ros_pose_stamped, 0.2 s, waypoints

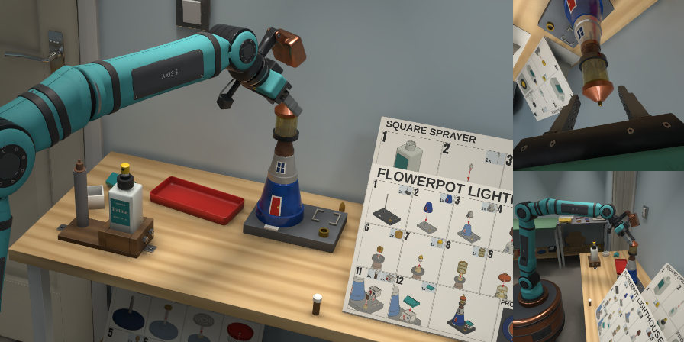R 878 -114 310, 68 -17 -72, 24 97 0, 66. Camera -545 -969 1069, 73 47 -49, 56 -82 5
pose: {position: {x: 0.8783, y: -0.1140, z: 0.3096}, orientation: {x: 0.111, y: 0.920, z: -0.048, w: 0.374}}
gripper: {position: 0.0663}

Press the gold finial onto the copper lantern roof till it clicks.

pose: {position: {x: 0.8562, y: -0.1087, z: 0.3483}, orientation: {x: 0.109, y: 0.922, z: -0.046, w: 0.370}}
gripper: {position: 0.0383}
